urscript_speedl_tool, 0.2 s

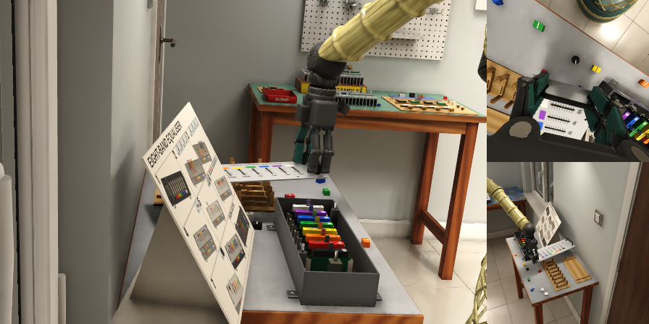R 184 407 1461, -5 100 -2, 30 -1 -95, 74. Camera 517, 2 28 96, 100 -7 0

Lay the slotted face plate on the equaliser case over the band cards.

speedl(in_tool([0.031, -0.061, -0.021, 0.01, -0.19, -0.05]), a=5)
rq_move(86)
